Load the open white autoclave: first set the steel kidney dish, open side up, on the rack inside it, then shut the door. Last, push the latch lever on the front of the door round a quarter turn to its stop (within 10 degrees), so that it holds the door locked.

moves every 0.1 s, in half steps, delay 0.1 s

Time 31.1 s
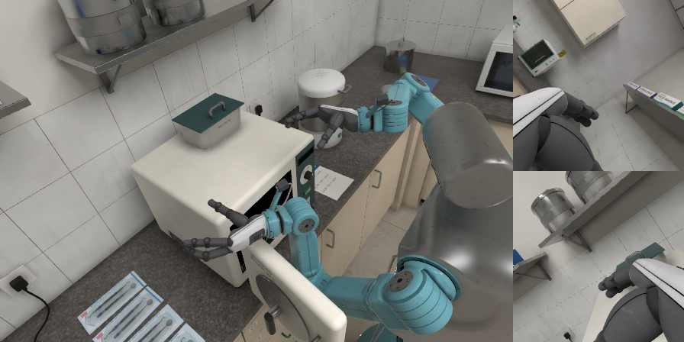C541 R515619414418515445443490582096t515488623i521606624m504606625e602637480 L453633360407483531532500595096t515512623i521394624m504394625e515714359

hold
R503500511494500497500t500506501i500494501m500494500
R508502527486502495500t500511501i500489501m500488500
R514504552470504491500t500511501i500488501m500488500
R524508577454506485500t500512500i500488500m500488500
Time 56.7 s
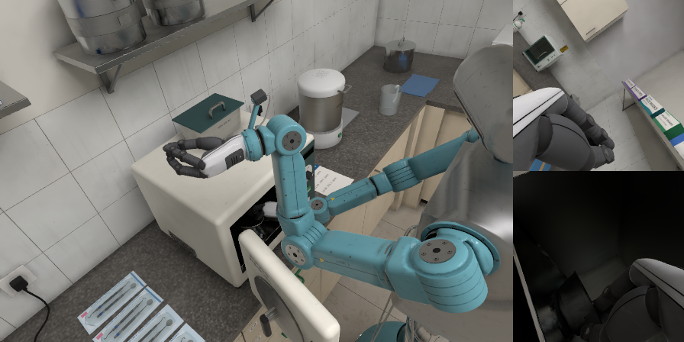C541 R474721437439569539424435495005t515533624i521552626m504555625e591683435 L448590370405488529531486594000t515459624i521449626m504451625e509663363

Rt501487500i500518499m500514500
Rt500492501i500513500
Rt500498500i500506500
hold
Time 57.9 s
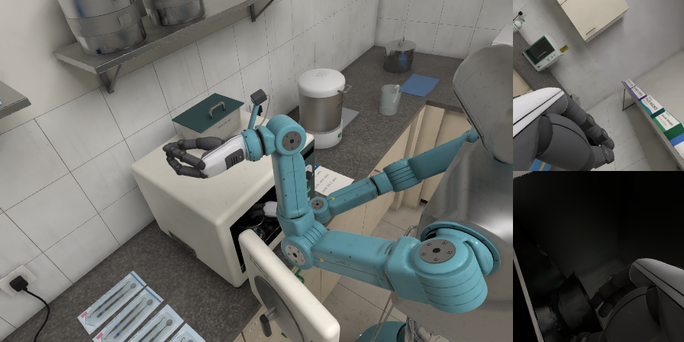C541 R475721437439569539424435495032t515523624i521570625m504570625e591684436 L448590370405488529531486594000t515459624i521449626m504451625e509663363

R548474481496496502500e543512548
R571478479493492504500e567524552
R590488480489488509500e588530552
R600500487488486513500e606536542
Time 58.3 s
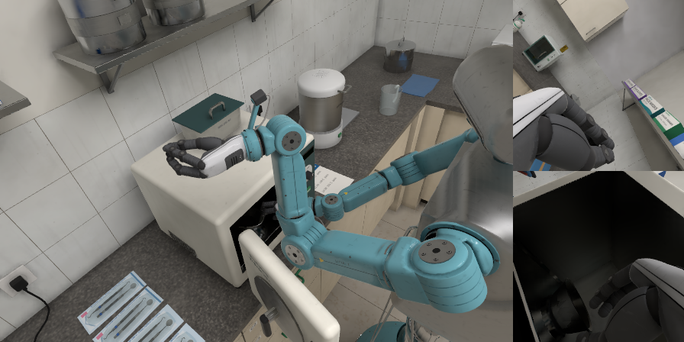C541 R487716433436569534426433495032t515523624i521570625m504570625e600686445 L448590370405488529531486594000t515459624i521449626m504451625e509663363

R605508494485484516500e617538527
R606514504484486520500e624536514
R605514514481490523500
R600508522480498525500
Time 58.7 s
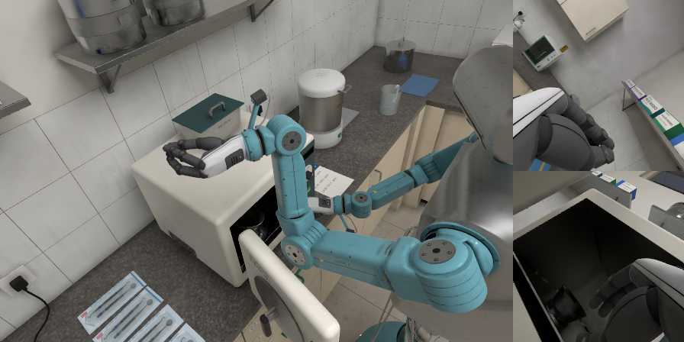C541 R506717432426564521434425495032t515523624i521570625m504570625e624694452 L448590370405488529531487594000t515459624i521449626m504451625e509663363

R594500531481510526500e600510492
R586498537484518523500
R579500538485524519500
R569506537488524513500
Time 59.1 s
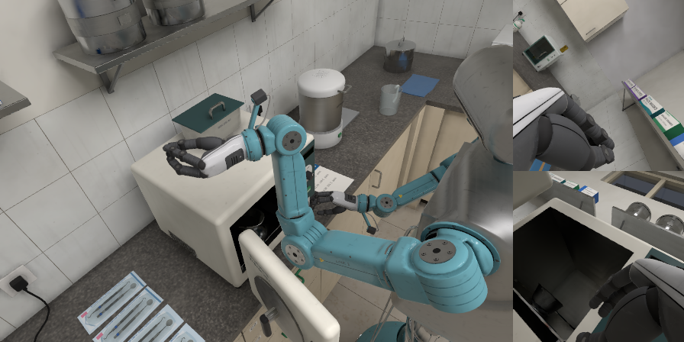C541 R525717437417553517447415508032t515523624i521570625m504570625e645696451 L448590370405488529531486594000t515459624i521449626m504451625e509663364

R558510532492520509500
R539510523495514506500
R525508515496510504500
R512506508
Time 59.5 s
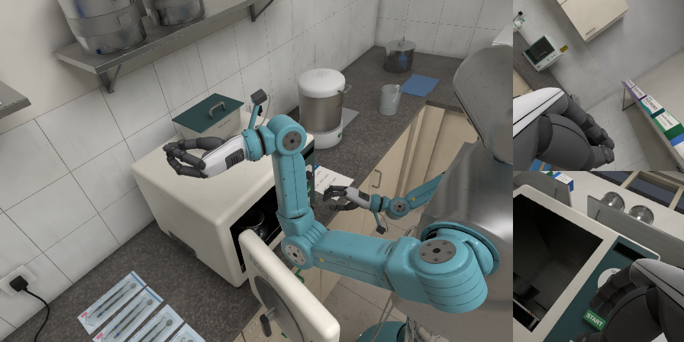C541 R538718444416549526456413522032t515523624i521570625m504570625e654696449 L448590370405488529531487594000t515459624i521449626m504451625e509663363

hold
hold
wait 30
R500498500
R500490500e504496493 L500492500e510494510
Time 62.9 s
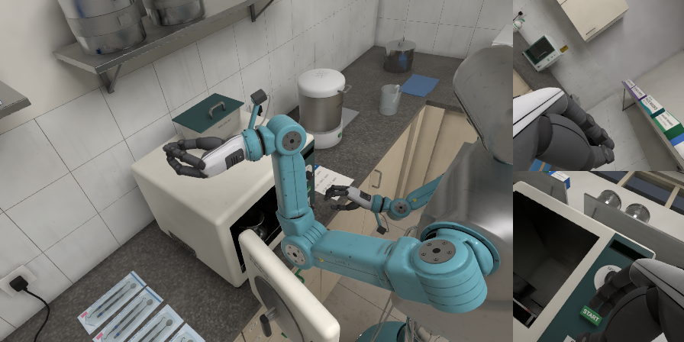C541 R539719445416548527457413523032t515523624i521570625m504570625e655696449 L448590370405488529531486594000t515459624i521449626m504451625e509663364

R500476500e505484486 L501476499e523480522
R501462499e507470484 L503460500e531462529
R501450499e508462486 L503448500e531450529
R500448500e507460487 L501448499e526448525
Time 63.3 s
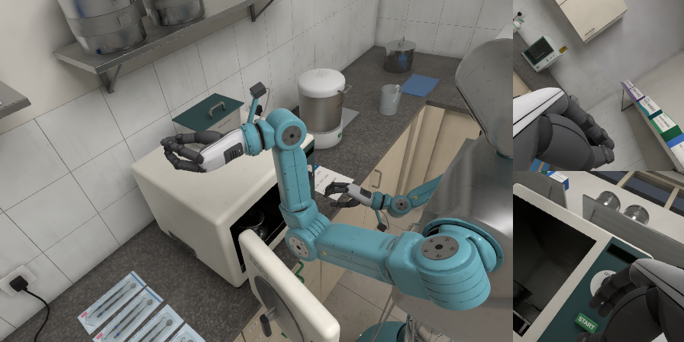C541 R539714445416548527457413523032t515523624i521570625m504570625e656693447 L448585370405488529531486594000t515459624i521449626m504451625e512659367

R500452500e504460490 L500452500e523452519
R500456500e503460491 L499458501e520456513
R500458500e501460493 L499460501e520458511
R500460500e501460493 L500460500e522458512
